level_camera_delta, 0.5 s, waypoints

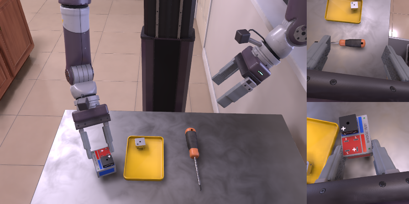R -139 612 466, 27 69 -67, -92 -1 -38, 49. L 182 455 548, -65 76 -4, 6 10 99, 94. Camera 660, 1 67 74, 100 -1 0

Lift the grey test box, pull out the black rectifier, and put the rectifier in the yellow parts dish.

R508469504500456500490 L434500480504502502500
